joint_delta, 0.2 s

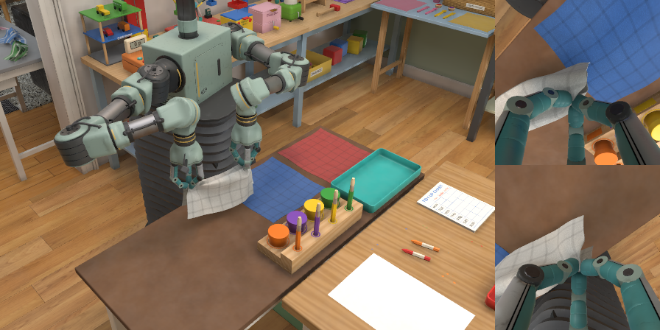R joints 76 84 -64 138 -125 124 4, 285 -381 146, 0 0 -100, -99 -11 0, 2, tips 0 -6 145, 7 8 143, -8 7 142. L joints 90 -17 -81 80 -133 122 121, 371 -204 145, 0 0 -100, 40 91 0, 1, tips 0 1 145, 12 -8 143, -7 -6 143. Torso joints 261. Base. Camera 1025 -1215 1009, -44 68 -59, 84 54 -1

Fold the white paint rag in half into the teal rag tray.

R500502500501501498500505t500518489i482486486m516489489 L501499500500500500501499t500488493i489507494m511508493 B500502498
